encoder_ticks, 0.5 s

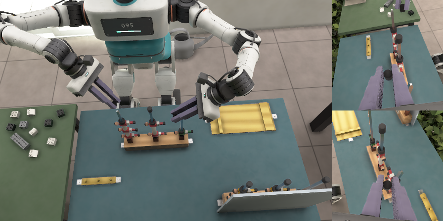R joints 124 40 -100 104 -61 61 -2, 474 -37 1033, 24 52 -82, 90 -43 -1, 17. L joints 93 46 -65 70 -58 93 -56, 539 182 1043, 2 -71 -71, -100 -2 -1, 17. Torso joints 250. Base. Camera 943 182 1835, -47 -3 -88, 1 100 -4
3453,2505,906,3230,1353,2739,2024,17,3109,2571,1309,2846,1393,3107,1415,17,250,0,0,2048

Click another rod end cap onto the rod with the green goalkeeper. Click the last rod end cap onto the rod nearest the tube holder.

3453,2432,927,3105,1371,2776,2006,0,3117,2659,1336,2946,1428,3122,1476,0,250,0,0,2048
